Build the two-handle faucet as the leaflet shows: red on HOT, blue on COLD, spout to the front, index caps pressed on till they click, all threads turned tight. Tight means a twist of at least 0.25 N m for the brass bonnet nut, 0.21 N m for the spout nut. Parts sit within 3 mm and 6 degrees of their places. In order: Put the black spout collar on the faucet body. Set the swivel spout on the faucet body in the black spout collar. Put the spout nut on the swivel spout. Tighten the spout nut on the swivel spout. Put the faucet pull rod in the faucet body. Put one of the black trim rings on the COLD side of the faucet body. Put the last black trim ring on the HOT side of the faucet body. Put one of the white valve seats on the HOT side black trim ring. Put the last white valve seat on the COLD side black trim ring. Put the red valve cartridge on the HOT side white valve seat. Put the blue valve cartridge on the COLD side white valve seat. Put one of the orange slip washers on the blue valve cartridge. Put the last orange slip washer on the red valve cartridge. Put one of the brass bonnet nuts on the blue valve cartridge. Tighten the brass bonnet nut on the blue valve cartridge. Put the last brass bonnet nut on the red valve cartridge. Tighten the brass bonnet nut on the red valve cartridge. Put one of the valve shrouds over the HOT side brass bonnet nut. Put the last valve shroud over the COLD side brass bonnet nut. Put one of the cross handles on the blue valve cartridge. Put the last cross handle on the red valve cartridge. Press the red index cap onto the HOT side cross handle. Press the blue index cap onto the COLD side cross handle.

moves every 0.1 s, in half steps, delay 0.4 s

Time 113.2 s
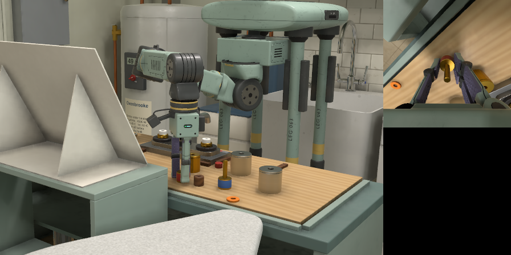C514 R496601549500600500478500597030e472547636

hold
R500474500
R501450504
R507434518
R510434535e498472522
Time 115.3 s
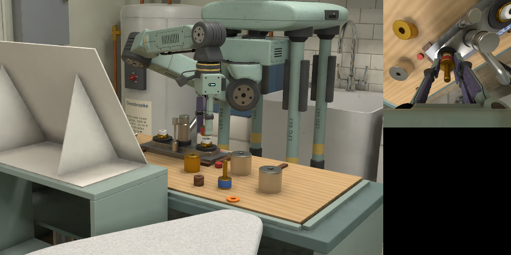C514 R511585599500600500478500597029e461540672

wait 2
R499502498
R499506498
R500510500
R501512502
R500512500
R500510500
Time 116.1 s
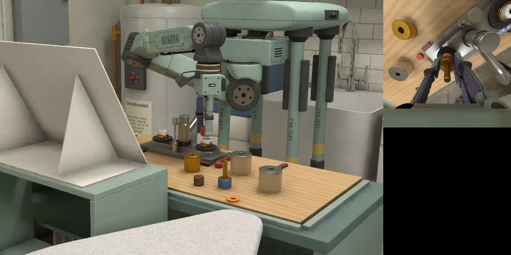C514 R511585598500600500478500597029e461540672

R500510500
R500510500
R500508500
hold
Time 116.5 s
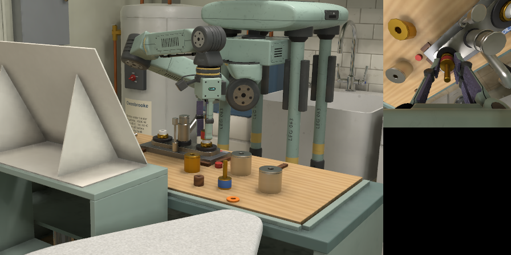C514 R511588598500600500478500597029e460541672

hold
R500502500500500500510
hold
hold
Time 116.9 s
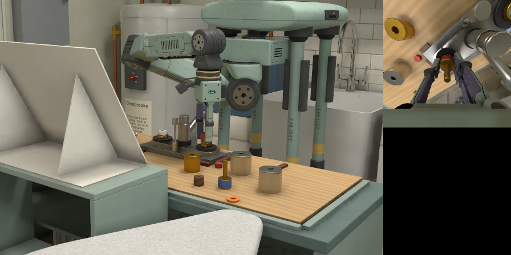C514 R511589599500600500478500597029e460542672

hold
hold
hold
R500476500
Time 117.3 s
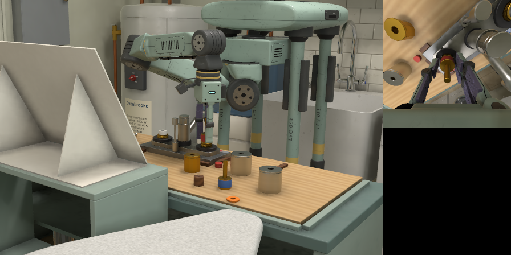C514 R511590599500600500478500597039e460542672

R500450500
R500434500
R500432497500500500508
R500434487
R503442472e519476469
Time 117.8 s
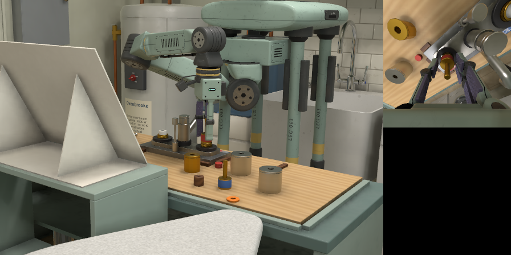C514 R511584598500600500478500597039e461539672

R509462441e523482443
R512488416e528488423
R513508402e529496415
R514518399
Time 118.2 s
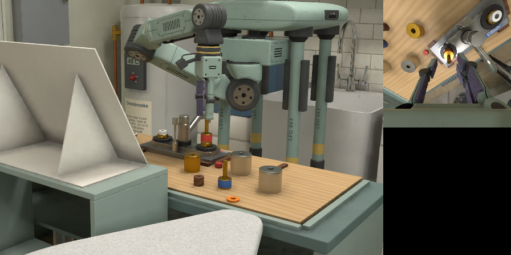C514 R512570596500600499477501597047e464533669

R513524402
R512526400
R512528403
R512530400498500501500
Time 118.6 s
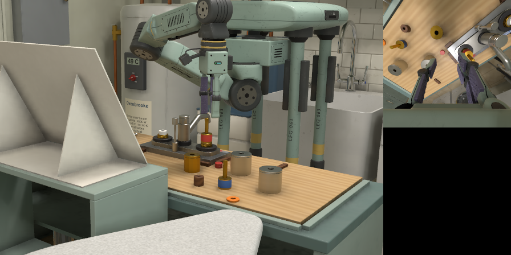C514 R514570576500600501478500597047e471532652

R514530399
R513530407
R511526427
R507522448
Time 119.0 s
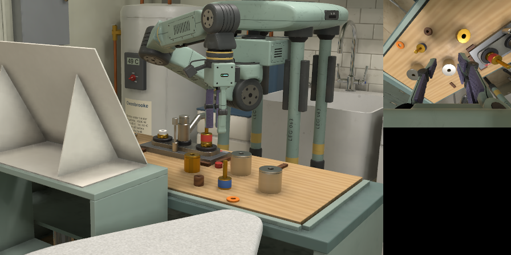C514 R517575555500600501478499597047e479535634

R503516472
hold
hold
R500500500
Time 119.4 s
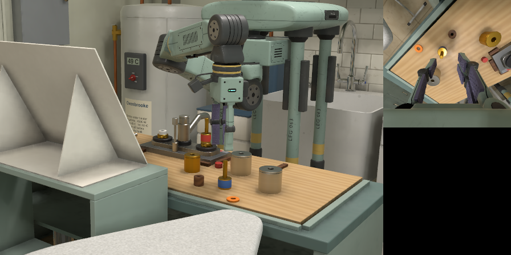C514 R519580540500600501478499597047e487538623

hold
hold
hold
R500518500
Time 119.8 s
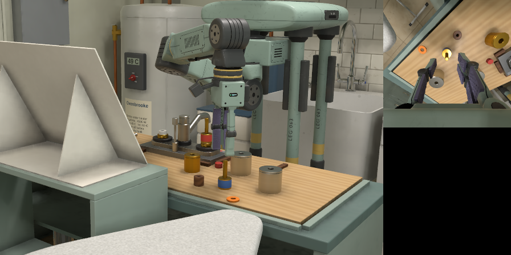C514 R519581538500600500478500597047e489539621

R502538499
R499550498
R500550500499502498500
R500548500
R502548499
R502546499
